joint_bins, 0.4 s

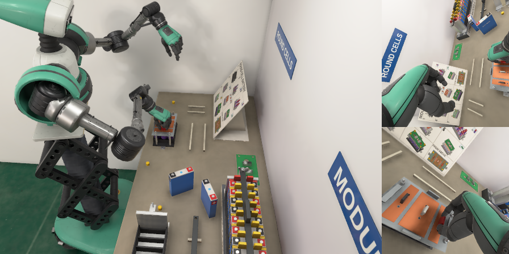R joints 58 24 -87 111 21 -97 99, 407 -4 897, -1 0 -100, 96 -28 -1, 11, tips 15 27 125, 16 61 126, 7 45 62, -10 43 56, -22 42 51. L joints 62 43 -31 111 72 -93 -16, 488 154 1189, 22 13 -97, -49 87 0, 24, tips 15 -20 125, 15 -74 126, 7 -44 74, -10 -40 66, -21 -39 59. Torso joints 337. Base. Camera 322 -1040 1785, 16 74 -65, 98 -20 1

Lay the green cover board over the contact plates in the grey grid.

131 128 133 133 133 122 125 47 128 126 128 127 134 128 128 127 132 128 126 133 128 127 132 128 128 128 128 128 128 128 64 128 128 128 128 128 128 128 128 128 128 128 128 128 128 128 128 128 128 128
